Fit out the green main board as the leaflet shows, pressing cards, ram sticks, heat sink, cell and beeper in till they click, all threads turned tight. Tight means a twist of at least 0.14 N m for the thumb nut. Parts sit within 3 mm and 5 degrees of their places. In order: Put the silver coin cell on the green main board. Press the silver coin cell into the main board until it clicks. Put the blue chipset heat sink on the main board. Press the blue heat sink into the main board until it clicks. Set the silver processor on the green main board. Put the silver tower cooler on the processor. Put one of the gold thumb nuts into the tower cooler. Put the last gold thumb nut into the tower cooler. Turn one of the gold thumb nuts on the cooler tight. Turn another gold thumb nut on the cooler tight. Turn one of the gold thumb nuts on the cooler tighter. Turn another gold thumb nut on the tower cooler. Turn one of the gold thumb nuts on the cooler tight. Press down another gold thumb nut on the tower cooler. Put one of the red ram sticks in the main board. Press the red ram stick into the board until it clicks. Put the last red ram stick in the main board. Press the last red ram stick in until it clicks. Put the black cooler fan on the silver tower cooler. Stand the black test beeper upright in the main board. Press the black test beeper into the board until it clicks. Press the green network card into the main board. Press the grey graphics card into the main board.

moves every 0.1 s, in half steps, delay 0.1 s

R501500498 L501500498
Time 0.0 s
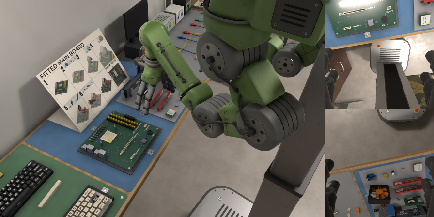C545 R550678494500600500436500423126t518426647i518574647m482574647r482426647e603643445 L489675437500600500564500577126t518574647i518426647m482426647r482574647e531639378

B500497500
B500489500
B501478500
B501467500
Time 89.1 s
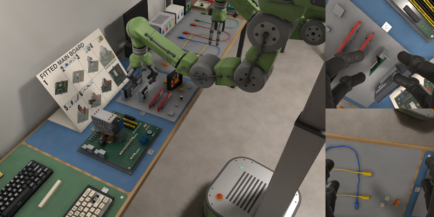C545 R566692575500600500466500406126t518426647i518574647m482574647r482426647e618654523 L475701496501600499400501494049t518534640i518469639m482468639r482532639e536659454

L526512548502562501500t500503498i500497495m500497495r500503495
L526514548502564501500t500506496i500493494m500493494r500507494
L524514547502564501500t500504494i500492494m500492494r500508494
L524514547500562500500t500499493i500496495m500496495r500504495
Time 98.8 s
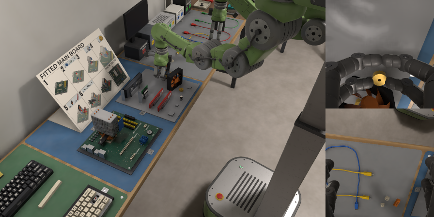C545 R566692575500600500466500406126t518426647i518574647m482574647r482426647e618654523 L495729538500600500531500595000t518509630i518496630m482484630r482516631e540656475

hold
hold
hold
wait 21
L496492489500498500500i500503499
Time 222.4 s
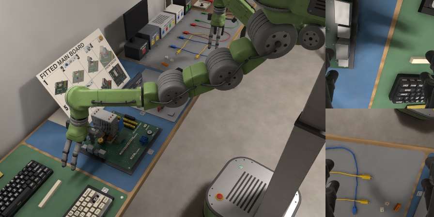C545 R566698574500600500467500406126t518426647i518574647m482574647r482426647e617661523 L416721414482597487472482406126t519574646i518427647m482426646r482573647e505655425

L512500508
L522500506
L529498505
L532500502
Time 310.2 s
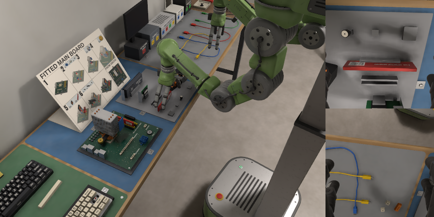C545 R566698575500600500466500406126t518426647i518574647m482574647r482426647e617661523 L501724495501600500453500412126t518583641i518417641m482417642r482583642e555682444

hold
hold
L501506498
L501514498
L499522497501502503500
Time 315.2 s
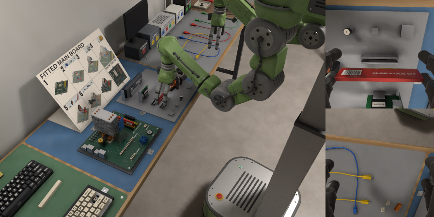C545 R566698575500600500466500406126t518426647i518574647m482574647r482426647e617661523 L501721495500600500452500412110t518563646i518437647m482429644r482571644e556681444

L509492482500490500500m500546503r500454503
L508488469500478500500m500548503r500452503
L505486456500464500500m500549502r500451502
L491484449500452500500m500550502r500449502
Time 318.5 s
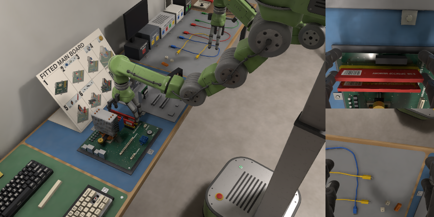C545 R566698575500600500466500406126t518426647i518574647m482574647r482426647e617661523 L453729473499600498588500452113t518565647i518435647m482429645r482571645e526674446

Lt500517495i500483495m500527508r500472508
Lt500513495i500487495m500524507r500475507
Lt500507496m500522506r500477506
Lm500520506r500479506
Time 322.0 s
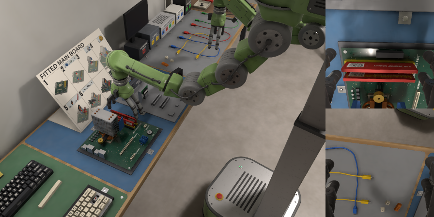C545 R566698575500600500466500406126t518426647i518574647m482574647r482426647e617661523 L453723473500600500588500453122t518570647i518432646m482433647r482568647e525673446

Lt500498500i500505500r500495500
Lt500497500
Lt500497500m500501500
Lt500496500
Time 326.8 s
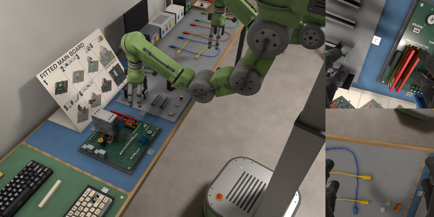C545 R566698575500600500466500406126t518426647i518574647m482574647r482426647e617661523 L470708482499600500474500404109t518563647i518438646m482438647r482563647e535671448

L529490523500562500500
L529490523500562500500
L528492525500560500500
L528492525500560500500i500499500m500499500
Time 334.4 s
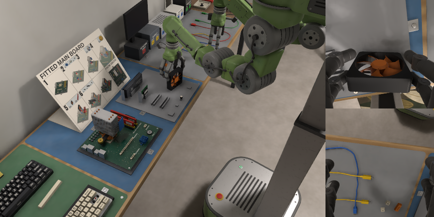C545 R566699575500600500466500406126t518426647i518574647m482574647r482426647e617661523 L507716532500600500568500574068t518542646i518458647m482449646r482551646e549659467

L502456496m500529498r500472497
L502468496m500530497r500471497
L501482498m500532497r500469497
Lm500534496r500468496
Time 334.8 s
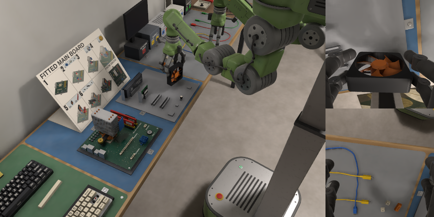C545 R566698575500600500466500406126t518426647i518574647m482574647r482426647e617661523 L508709532500600500567500574068t518542646i518458647m482449646r482551646e549656467

Lm500535496r500466496
Lm500537495r500464495
L500498496m500538495r500463495
L495494491501492498500m500540494r500461494
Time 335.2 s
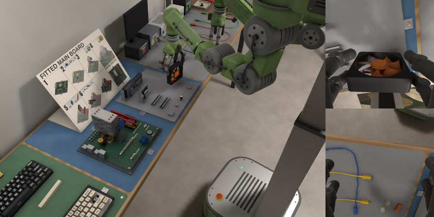C545 R566699575500600500466500406126t518426647i518574647m482574647r482426647e617661523 L507709532500600500567500574068t518542646i518458647m482449646r482551646e549656467

L488492483501482498500m500541493r500460493
L483488476500468500500m500542493r500458493
L479486470500454500500m500544492r500457492
L475484468500444500500m500545491r500455491
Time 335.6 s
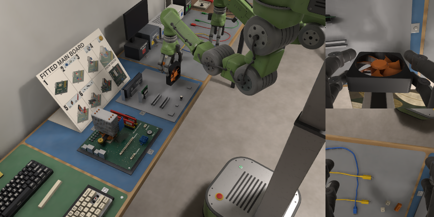C545 R566699575500600500466500406126t518426647i518574647m482574647r482426647e617661523 L503707527501600500544499590068t518542646i518458647m482449646r482551646e547656465

L477486469498440499500m500546491r500454491
L479486470498440499500m500547490r500453490
L479486470499440502500
L477484469499440502500
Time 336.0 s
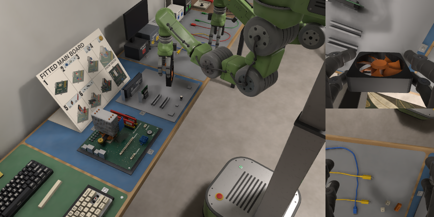C545 R566699575500600500466500406126t518426647i518574647m482574647r482426647e617661523 L499705521500600500506500600068t518542646i518458647m482450646r482551646e546657462

L477484469498440499500
L475486468498440499500
L475486468500438500500
L476484466500438500500
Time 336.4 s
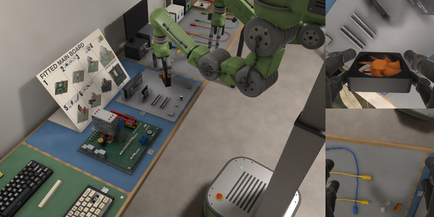C545 R566699575500600500466500406126t518426647i518574647m482574647r482426647e617661523 L493702515501600500461500592068t518542646i518458647m482450646r482551646e544658460

L476484466500440500500
L474484466497440501500
L474486466498440499500
L475484468500440500500e486492491
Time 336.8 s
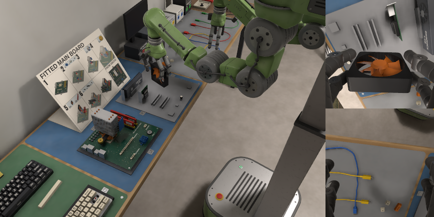C545 R566698575500600500466500406126t518426647i518574647m482574647r482426647e617661523 L487699508501600500424501565068t518542646i518458647m482450646r482551646e541658457

L474484466500440500500
L474484466500440500500
L474486466498440499500
L474486466498440499500
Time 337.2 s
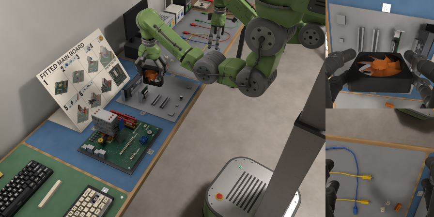C545 R566698575500600500466500406126t518426647i518574647m482574647r482426647e617661523 L482696501501600500403501526068t518542646i518458647m482450646r482551646e539657455

L473486465499438502500
L474484466499440502500
L474484466500440500500
L474486466500440500500
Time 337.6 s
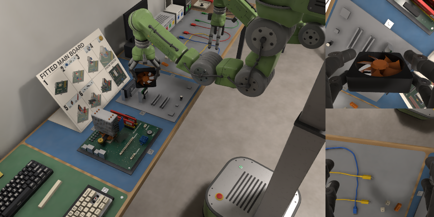C545 R566698575500600500466500406126t518426647i518574647m482574647r482426647e617661523 L476693494501600500402501480068t518542646i518458647m482450646r482551646e535657453

L473486465498440499500
L473486465498440499500
L474488466500440500500
L474488466499440502500
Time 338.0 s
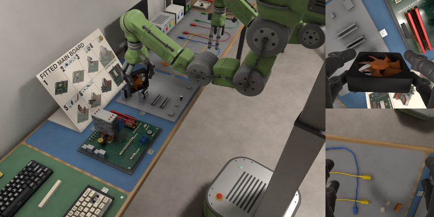C545 R566699575500600500466500406126t518426647i518574647m482574647r482426647e617661523 L469690485502600500424501435068t518542646i518458647m482450646r482551646e532655451

L475486464499440502500
L477486465500438500500
L476488466500438500500
L473490467500440500500
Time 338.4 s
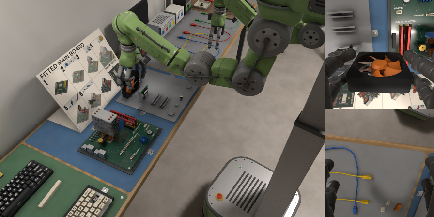C545 R566698575500600500466500406126t518426647i518574647m482574647r482426647e617661523 L463688479501600501456501410068t518542646i518458647m482450646r482551646e528653448

L474492466500440500500
L476490466499440502500
L478490467499440502500
L477490469500438500500
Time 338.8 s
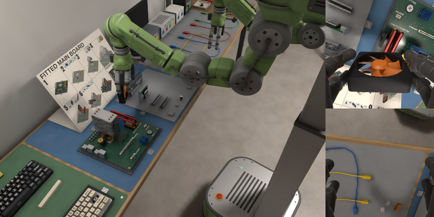C545 R566698575500600500466500406126t518426647i518574647m482574647r482426647e617661523 L457687471501600501506501400068t518542646i518458647m482450646r482551646e525652446

L477492469500438500500
L477496469500440500500
L477496469499440502500
L479496470499440502500
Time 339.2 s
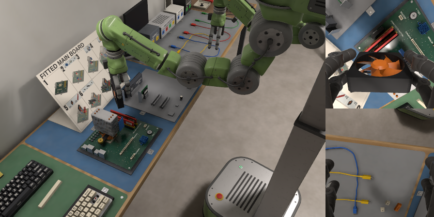C545 R566698575500600500466500406126t518426647i518574647m482574647r482426647e617661523 L452686466501600501544501410068t518542646i518458647m482450646r482551646e521651444

L481498471500440500500
L479502470500442500500
L479504470499446502500
L480512473499454502500
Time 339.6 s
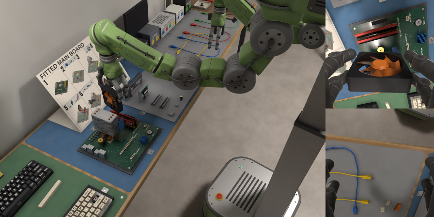C545 R566698575500600500466500406126t518426647i518574647m482574647r482426647e617661523 L446687458500600501581500441068t518542646i518458647m482450646r482551646e517652441

L484516477500466500500
L490516484500480500500
L497512492499490502500
L501506498
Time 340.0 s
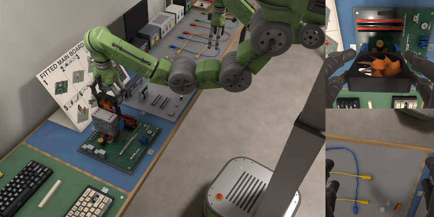C545 R566698575500600500466500406126t518426647i518574647m482574647r482426647e617661523 L444691456501600501588500452068t518542646i518458647m482450646r482551646e514655440

hold
L504498500
hold
hold
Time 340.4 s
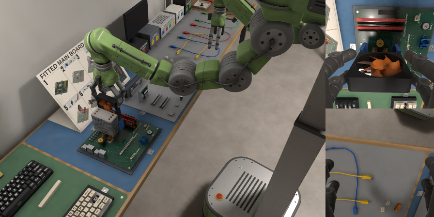C545 R566698575500600500466500406126t518426647i518574647m482574647r482426647e617661523 L444691456500600501588500452068t518542646i518458647m482450646r482551646e515656440

L503496499
hold
L504504500
L504510500
L504512500
L504510500
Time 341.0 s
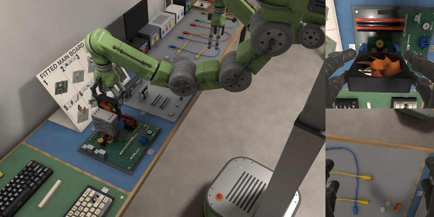C545 R566698575500600500466500406126t518426647i518574647m482574647r482426647e617661523 L444693456500600501588500452068t518542646i518458647m482450646r482551646e515658440

Le502502501
hold
hold
L503498499
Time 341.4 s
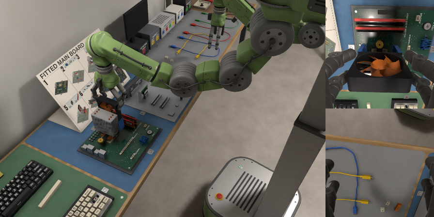C545 R566698575500600500466500406126t518426647i518574647m482574647r482426647e617661523 L444694456500600501588500452068t518542646i518458647m482450646r482551646e515658440

hold
L502498501
L503508499
Re497502501 L503518499e504506500
L503530499e505510498
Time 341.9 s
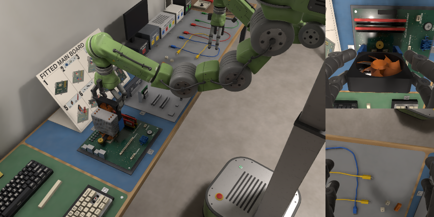C545 R566698575500600500466500406126t518426647i518574647m482574647r482426647e617661523 L444697456500600501588500452068t518542646i518458647m482450646r482551646e516659440

L503536499e505516498
L503534499e504516500
L501526498
L503518499
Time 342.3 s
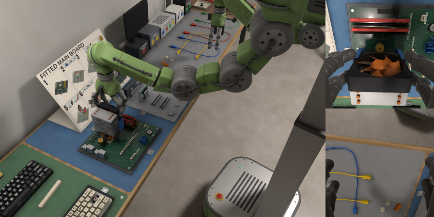C545 R566698575500600500466500406126t518426647i518574647m482574647r482426647e617661523 L444704456500600501588500452068t518542646i518458647m482450646r482551646e517662440

L503512499
hold
hold
Lt500506500i500494500m500543493r500457493
Lt500511500i500489500m500538495r500462495
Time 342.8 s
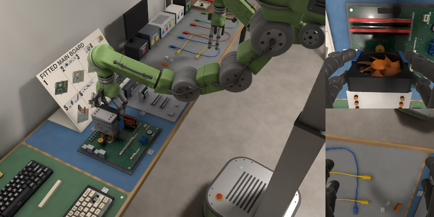C545 R566698575500600500466500406126t518426647i518574647m482574647r482426647e617661523 L444706456500600501588500452068t518542646i518458647m482450646r482551646e517663440

Lt500516500i500484500m500532498r500467498
Lt500513500i500486500m500529500r500470500
Lm500528501r500471501
Lm500526501r500473501
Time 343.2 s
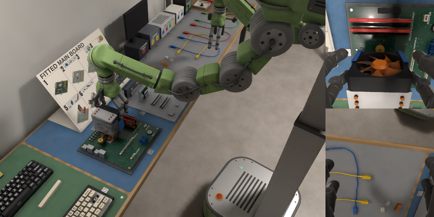C545 R566698575500600500466500406126t518426647i518574647m482574647r482426647e617661523 L444705456500600501588501452100t518558647i518442647m482449647r482551647e517663440

Li500499500m500525500r500474500
L501504498500500500500m500523500r500476500
Lm500521500r500478500
Lm500519500r500479500
Lm500517500r500481500
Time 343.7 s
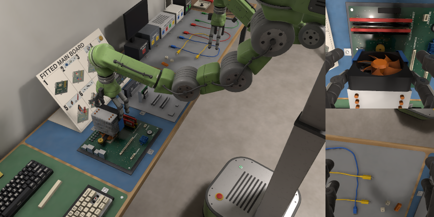C545 R566698575500600500466500406126t518426647i518574647m482574647r482426647e617661523 L444705456500600500588501452104t518560647i518440647m482448648r482552648e517662440

Lm500515500r500482500
Lm500514500r500484500
Lm500512500r500486500
Lm500510500r500487500
Lm500508500r500489500
Lm500506500r500490500
L503502499m500505500r500491500
Lm500503500r500493500
Lm500502500r500495500
Lm500501500r500496500
Lm500499500r500498500
Lm500498500r500499501
Lm500497499r500501500
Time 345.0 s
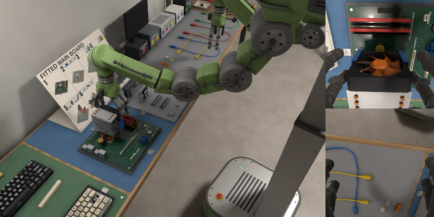C545 R566698575500600500466500406126t518426647i518574647m482574647r482426647e617661523 L444706455500600501588500452104t518560647i518440647m482446648r482553648e517663440

Lm500497499r500502500
Lm500496499r500504499
Lm500496500r500506499
hold
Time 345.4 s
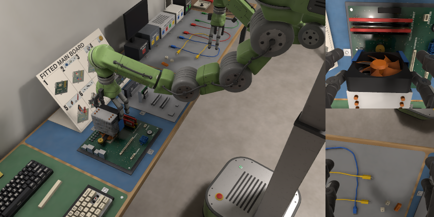C545 R566698575500600500466500406126t518426647i518574647m482574647r482426647e617661523 L444706455500600501588500452104t518560647i518440647m482442647r482556647e517663440

Lm500498500r500504500
L503498499r500502500
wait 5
L504498502
hold
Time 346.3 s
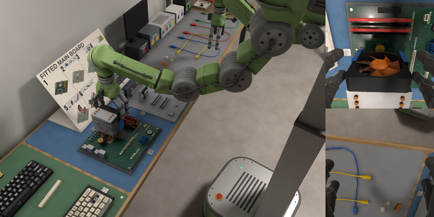C545 R566698575500600500466500406126t518426647i518574647m482574647r482426647e617661523 L444706456500600501588500452104t518560647i518440647m482440647r482560647e517663440

L504496500
hold
hold
L503492499
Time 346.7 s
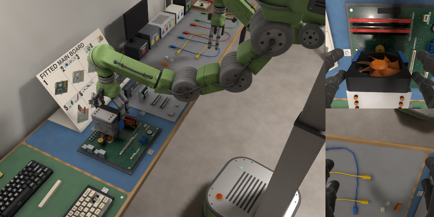C545 R566698575500600500466500406126t518426647i518574647m482574647r482426647e617661523 L444706456500600501588501452104t518560647i518440647m482440647r482560647e517663440

L502482501
L503468499
L504456500t500498500i500502500m500501500r500499500
L504452500t500495501i500506501m500506501r500494501
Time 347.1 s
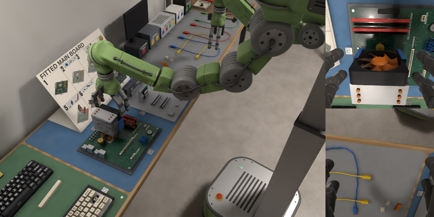C545 R566698575500600500466500406126t518426647i518574647m482574647r482426647e617661523 L444698456500600501588501452102t518559647i518441647m482441647r482559647e517660440

L507454503500502500500t500497500i500502500m500502500r500498500
L511464505t500495501i500508501m500508501r500492501
L516474508500504500500t500483500i500525500m500525500r500475500
L523484513500506500500t500498499i500503499m500502499r500498499
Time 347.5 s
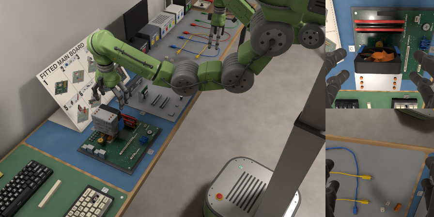C545 R566698575500600500466500406126t518426647i518574647m482574647r482426647e617661523 L446692457499600501587501451085t518552647i518450648m482450648r482550648e517656440

L528488516500506500500t500501499i500499499m500499499r500501499
L535494519500508500500t500504499m500492499r500508499
L538498523498508499500t500502500i500499499m500500499r500500499
L543504527498510499500t500498500i500500499m500500499r500500499
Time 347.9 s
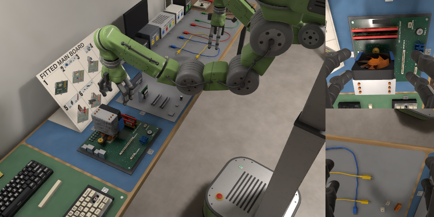C545 R566698575500600500466500406126t518426647i518574647m482574647r482426647e617661523 L453691462499600500584501445085t518552646i518451647m482451647r482549647e522657442

L548508530501510498500t500490500i500513499m500513499r500487499
L553512532501510498500t500495500i500502500m500502500r500498500
L555514533500510500500t500494500i500508500m500508500r500492500
L559518535500510500500t500481498i500527496m500526496r500474496
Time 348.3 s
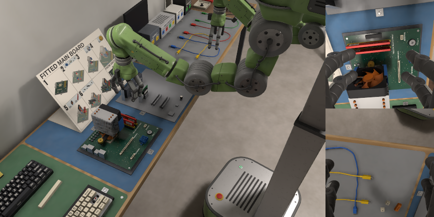C545 R566698575500600500466500406126t518426647i518574647m482574647r482426647e617661523 L463694468499600500580501440072t518545647i518457646m482457646r482543646e531660443

L561522536500510500500t500499500i500504500m500504500r500496500
L562524538501510498500t500499501
L563526539501512498500t500503501i500491502m500492502r500508502
L565530540501512498500
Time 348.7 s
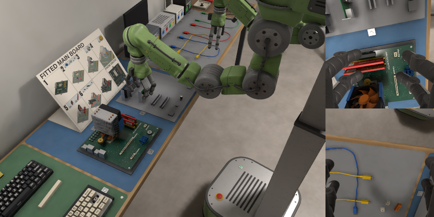C545 R566698575500600500466500406126t518426647i518574647m482574647r482426647e617661523 L478700477499600501574501433060t518539647i518463647m482463647r482537647e541665444

L567530541500510500500i500503500m500503500r500497500
L567530541500510500500i500502500m500502500r500498500
L565532540499512497500t500490499i500514498m500514498r500486498
L563534539499512497500t500497500i500502500m500502500r500498500
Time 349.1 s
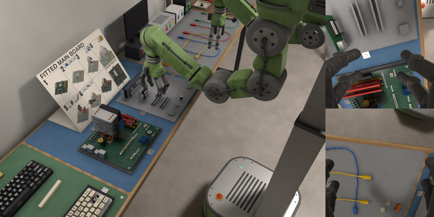C545 R566698575500600500466500406126t518426647i518574647m482574647r482426647e617661523 L490706485500600500569500428053t518535647i518466646m482467646r482533646e550671444

L563534539500512500500t500495500i500505500m500505500r500495500
L562534538502510501500t500496500i500505500m500505500r500495500
L560534537501510498500t500486496i500519495m500519495r500481495
L557532534501512498500t500496500i500503500m500503500r500497500
